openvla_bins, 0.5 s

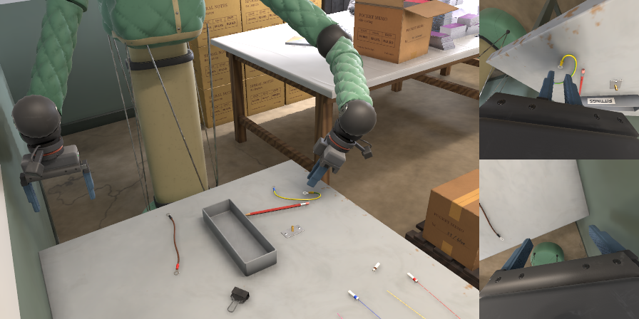R -401 91 966, 7 86 50, -95 22 -24, 110. L 195 53 1130, -43 74 52, -16 51 -85, 20. Camera 1473, -7 -86 -50

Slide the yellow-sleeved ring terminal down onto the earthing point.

129 128 128 128 128 128 255 129 132 131 128 127 128 46
